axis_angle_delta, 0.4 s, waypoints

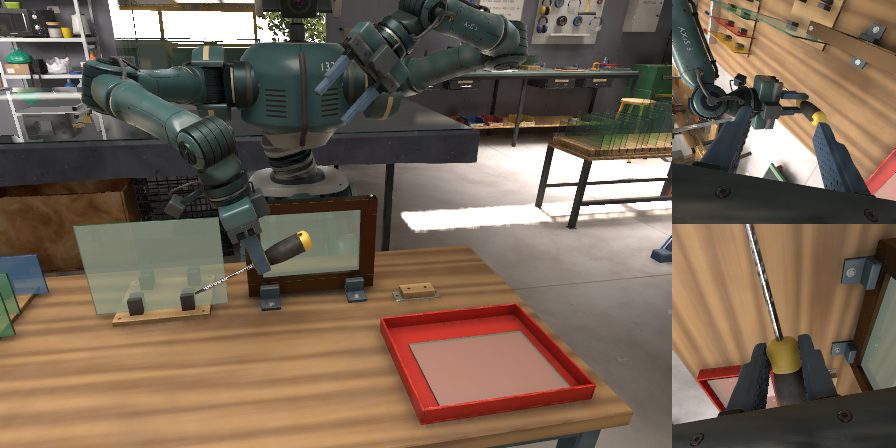R 554 -121 937, -5 30 -95, -99 -13 1, 26. L 458 20 1170, 10 -70 -70, -9 70 -71, 56. Base. Camera 1179 -112 1279, -90 17 -41, 18 98 1

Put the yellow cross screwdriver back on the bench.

right position: 5.3 -1.8 -10.0; rotation: -0.99 -0.16 -0.03 16.0; gripper: 0.0
left position: 0.0 0.0 0.0
base: 0.0 0.0 0.0
